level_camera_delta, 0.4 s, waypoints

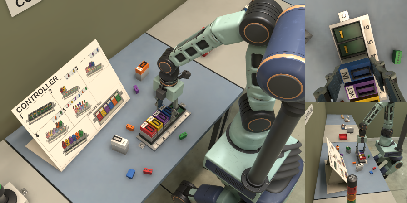R 59 1095 814, -1 100 0, 76 1 -65, 57. Base. Camera 1167, 0 79 62, 100 0 0

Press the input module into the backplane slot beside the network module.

R500499500500500500513 B500500500
